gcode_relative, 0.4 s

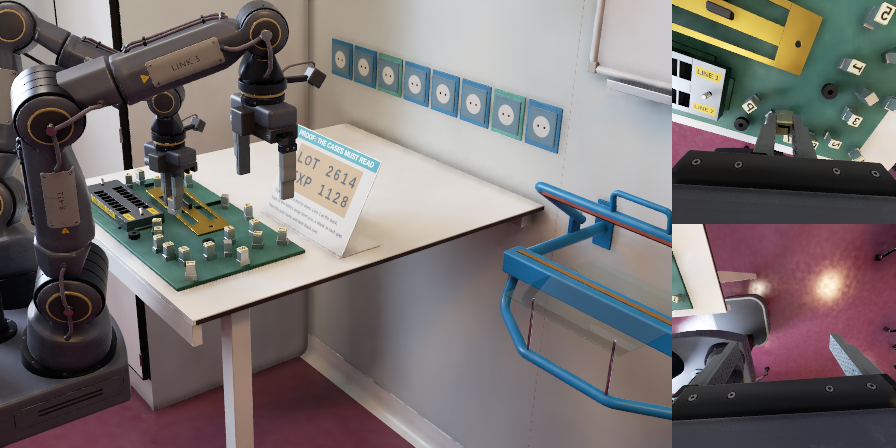R 294 -422 338, 0 0 -100, 0 -100 0, 110. L 391 93 102, 0 0 -100, 25 -97 0, 17. Base. Camera -364 -1476 818, 55 73 -41, 80 -60 1

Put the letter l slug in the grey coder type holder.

T1 G91 G1 X0.4 Y0.0 Z-0.1
T2 G91 G1 X0.6 Y50.8 Z3.0 A-0.2 B-0.1 C-34.8 S9.7
